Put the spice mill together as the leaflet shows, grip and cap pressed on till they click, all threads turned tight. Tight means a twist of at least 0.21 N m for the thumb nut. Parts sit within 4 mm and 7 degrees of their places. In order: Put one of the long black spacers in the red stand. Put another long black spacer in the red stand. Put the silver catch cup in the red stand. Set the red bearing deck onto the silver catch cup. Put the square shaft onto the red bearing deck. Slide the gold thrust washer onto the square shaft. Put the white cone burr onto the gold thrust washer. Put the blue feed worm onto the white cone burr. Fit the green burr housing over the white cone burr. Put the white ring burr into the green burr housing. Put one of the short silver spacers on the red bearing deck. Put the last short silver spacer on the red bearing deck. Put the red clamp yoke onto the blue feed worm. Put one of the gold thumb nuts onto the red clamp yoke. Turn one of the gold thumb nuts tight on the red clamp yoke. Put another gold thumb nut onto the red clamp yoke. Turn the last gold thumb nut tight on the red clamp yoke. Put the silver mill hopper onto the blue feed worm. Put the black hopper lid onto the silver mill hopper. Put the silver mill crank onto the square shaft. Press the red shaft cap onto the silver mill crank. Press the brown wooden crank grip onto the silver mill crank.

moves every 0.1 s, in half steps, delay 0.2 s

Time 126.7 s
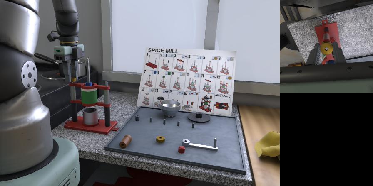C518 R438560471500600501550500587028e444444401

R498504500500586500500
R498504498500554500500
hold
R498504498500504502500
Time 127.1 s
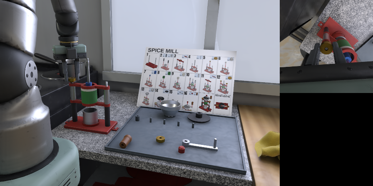C518 R438560471500600501593499536028e440444401

hold
hold
R500500500500500500500
hold
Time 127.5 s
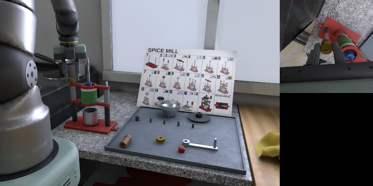C518 R438560471500600501596499528028e439444401

hold
hold
R500500500500500500510
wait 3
R500500500500498500500
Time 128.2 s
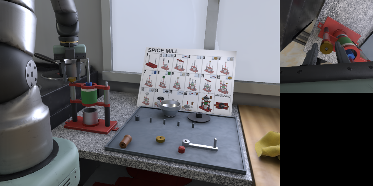C518 R438560471500600501596500528038e439444401

R498502500500464500500
R498504498500420500500
R500502498500398500500
R500500500500394500500
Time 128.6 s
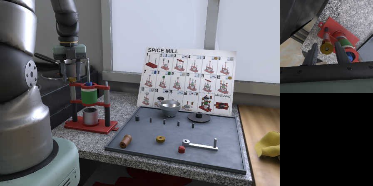C518 R438560471500600501588500547038e440444401

R500500500500394500500
R500500500500394500500
R500500500500392500500e533504503
R500500500500394500500
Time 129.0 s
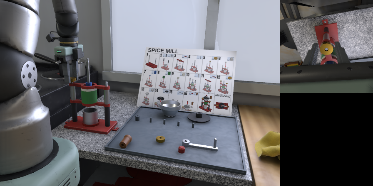C518 R438561471500600501527499596038e445444401

R500500500500394500500
R500500500500394500500
R502498500500394500500
R500498500500394500500
